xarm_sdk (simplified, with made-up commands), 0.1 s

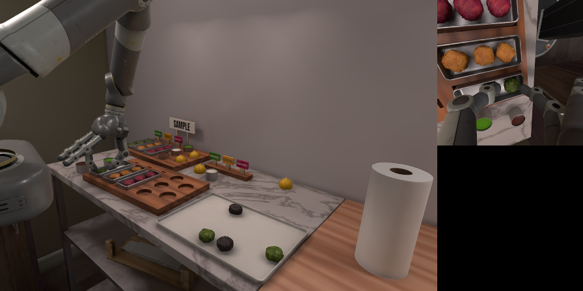R 372 301 49, -27 -1 -96, -96 -3 27, 38, tips 0 -31 176, 30 124 158, 0 30 178, -30 124 157. Base. Camera 85 -621 392, 63 73 -28, 76 -65 3
arm.set_servo_cartesian([372.5, 301.1, 49.5, 164.2, 0.2, -88.1])
arm.set_gripper_position(210)
arm.move_thumb(0.0, -31.1, 176.0)
arm.move_index(30.3, 124.1, 157.6)
arm.move_middle(0.0, 29.9, 178.1)
arm.move_ring(-30.3, 124.5, 157.3)
base.move(0.0, 0.0, 0.0)

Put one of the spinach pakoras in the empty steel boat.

arm.set_servo_cartesian([373.6, 300.9, 60.1, 164.3, 0.2, -88.2])
arm.set_gripper_position(235)
arm.move_thumb(0.0, -30.6, 175.9)
arm.move_index(30.3, 124.6, 157.4)
arm.move_middle(0.0, 34.2, 179.1)
arm.move_ring(-30.3, 124.2, 157.5)
base.move(0.2, 0.0, 0.0)
